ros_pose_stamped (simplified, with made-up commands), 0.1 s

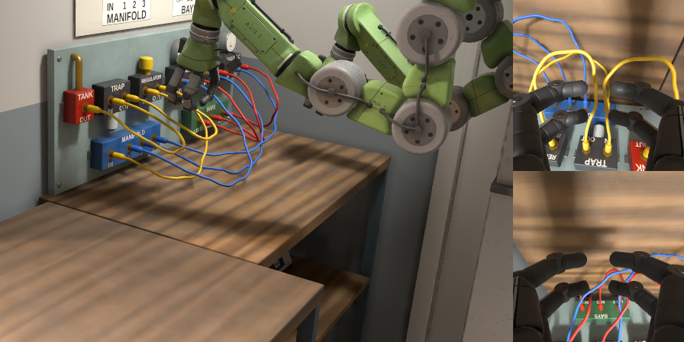R 430 -200 139, 31 0 -95, 0 100 0, 23, tips 19 -19 131, 18 19 131, -18 19 130, -18 -19 131. L 553 226 208, 20 -9 -97, 0 100 -9, 23, tips 19 20 131, 18 -19 131, -18 -20 131, -18 19 131. Base. Camera -221 1525 589, 40 -86 -32, -89 -45 9
right_pose: {position: {x: 0.4300, y: -0.2001, z: 0.1394}, orientation: {x: 0.002, y: 0.988, z: 0.000, w: 0.154}}
right_gripper: {position: 0.0226}
right_thumb: {thumb_x: 0.0186, thumb_y: -0.0192, thumb_z: 0.1308}
right_index: {index_x: 0.0184, index_y: 0.0195, index_z: 0.1305}
right_middle: {middle_x: -0.0184, middle_y: 0.0187, middle_z: 0.1303}
right_ring: {ring_x: -0.0184, ring_y: -0.0192, ring_z: 0.1310}
left_pose: {position: {x: 0.5529, y: 0.2263, z: 0.2083}, orientation: {x: -0.004, y: 0.994, z: -0.046, w: 0.103}}
left_gripper: {position: 0.0226}
left_thumb: {thumb_x: 0.0186, thumb_y: 0.0195, thumb_z: 0.1309}
left_index: {index_x: 0.0184, index_y: -0.0191, index_z: 0.1307}
left_middle: {middle_x: -0.0184, middle_y: -0.0196, middle_z: 0.1306}
left_ring: {ring_x: -0.0184, ring_y: 0.0195, ring_z: 0.1308}
base: {forward: 0.0000, left: 0.0000, turn_left: 0.000}

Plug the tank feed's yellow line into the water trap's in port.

right_pose: {position: {x: 0.4300, y: -0.2000, z: 0.1394}, orientation: {x: 0.002, y: 0.988, z: -0.001, w: 0.155}}
right_gripper: {position: 0.0229}
right_thumb: {thumb_x: 0.0188, thumb_y: -0.0200, thumb_z: 0.1307}
right_index: {index_x: 0.0184, index_y: 0.0200, index_z: 0.1304}
right_middle: {middle_x: -0.0184, middle_y: 0.0186, middle_z: 0.1303}
right_ring: {ring_x: -0.0184, ring_y: -0.0191, ring_z: 0.1311}
left_pose: {position: {x: 0.5128, y: 0.2136, z: 0.1879}, orientation: {x: -0.001, y: 0.991, z: -0.027, w: 0.131}}
left_thumb: {thumb_x: 0.0185, thumb_y: 0.0201, thumb_z: 0.1311}
left_index: {index_x: 0.0184, index_y: -0.0194, index_z: 0.1306}
left_middle: {middle_x: -0.0184, middle_y: -0.0193, middle_z: 0.1305}
left_ring: {ring_x: -0.0184, ring_y: 0.0197, ring_z: 0.1308}
